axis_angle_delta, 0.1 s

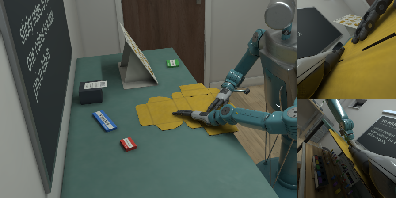R 450 11 765, 34 28 -90, 64 63 44, 29, tips 53 105 74, 27 145 95, 5 154 101. L 604 100 765, 33 -27 -90, -65 63 -43, 30, tips 53 -105 74, 27 -145 95, 4 -155 100. Base. Camera 940 1329 1582, -11 -88 -46, -99 15 -6

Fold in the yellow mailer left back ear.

right position: -0.2 -0.1 -1.1; rotation: -0.92 0.32 0.22 2.3; gripper: 2.9; thumb: 0.7 -0.5 0.4; index: 0.1 -0.6 0.7; middle: 0.0 -0.5 0.5
left position: -0.2 0.1 -0.4; rotation: 0.92 0.23 -0.31 1.7; gripper: 2.9; thumb: 0.5 0.4 0.3; index: 0.1 0.4 0.5; middle: 0.1 0.5 0.6
base: 0.0 0.0 0.0
